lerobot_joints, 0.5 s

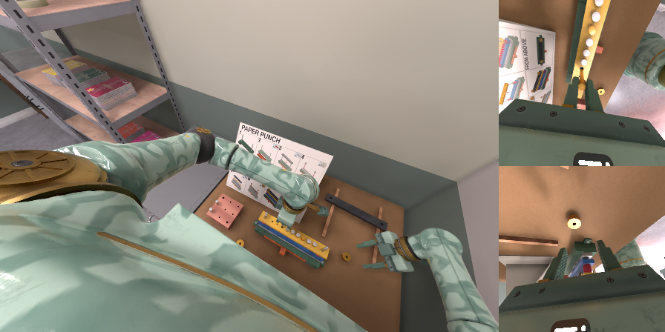R joints 27 22 -24 54 92 -108 -84, 399 -251 111, -25 43 -87, -87 -50 0, 55. L joints 58 20 -94 100 87 -98 24, 330 46 206, -1 1 -100, -100 -1 1, 14. Torso joints 619. Base. Camera 77 40 789, 53 33 -78, 53 -85 0
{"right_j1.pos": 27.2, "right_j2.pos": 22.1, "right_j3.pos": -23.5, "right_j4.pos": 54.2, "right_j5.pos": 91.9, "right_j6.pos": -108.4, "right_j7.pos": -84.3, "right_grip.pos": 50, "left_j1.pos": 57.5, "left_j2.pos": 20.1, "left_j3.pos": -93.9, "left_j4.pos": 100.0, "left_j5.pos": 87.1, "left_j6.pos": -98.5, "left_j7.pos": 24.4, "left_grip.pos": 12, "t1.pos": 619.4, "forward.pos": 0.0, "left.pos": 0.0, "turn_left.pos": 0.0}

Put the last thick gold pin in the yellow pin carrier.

{"right_j1.pos": 27.2, "right_j2.pos": 22.1, "right_j3.pos": -23.5, "right_j4.pos": 54.2, "right_j5.pos": 91.9, "right_j6.pos": -108.4, "right_j7.pos": -84.3, "right_grip.pos": 50, "left_j1.pos": 55.8, "left_j2.pos": 19.2, "left_j3.pos": -94.3, "left_j4.pos": 97.1, "left_j5.pos": 84.9, "left_j6.pos": -96.7, "left_j7.pos": 22.2, "left_grip.pos": 7, "t1.pos": 619.5, "forward.pos": 0.0, "left.pos": 0.0, "turn_left.pos": 0.0}
